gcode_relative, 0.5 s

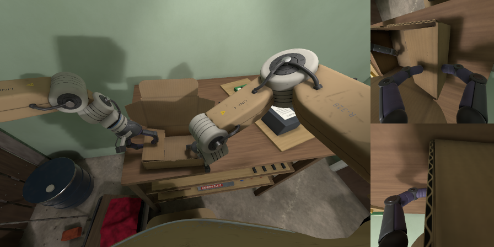R 398 -115 4, 54 -2 -84, 5 100 0, 6, tips 0 -14 129, 0 9 130. L 397 88 59, -3 -44 -90, 6 90 -44, 34, tips 0 26 130, 0 -25 130. Base. Head -9 50. Camera 94 -9 542, 63 -10 -77, -15 -99 0

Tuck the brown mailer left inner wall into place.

T1 G91 G1 X0.2 Y-0.6 Z-0.2 A0.0 B0.0 C0.0 S2.6
T2 G91 G1 X0.7 Y1.4 Z-22.7 A16.4 B-7.6 C0.0 S26.7
T2 M100 (thumb) 0.0 -2.8 -0.7
T2 M100 (index) 0.0 7.0 -3.8
